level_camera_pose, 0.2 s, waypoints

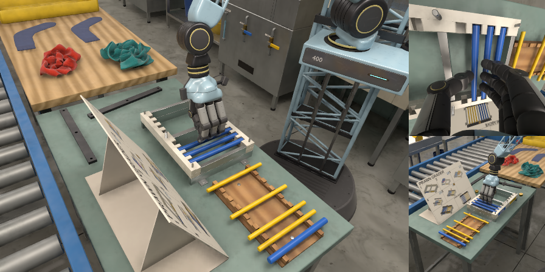R 34 570 720, 16 96 -23, 54 -27 -79, 13, tips 0 -18 175, 30 17 178, 0 17 178, -30 17 177. Base. Camera 1415, 3 63 77, 100 -5 0
R508643430516596477554473421013t500500500i500500500m500500500r500500500 B500500500

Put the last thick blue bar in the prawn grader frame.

R513637424514597480555476420016t500498500i500502500m500502500
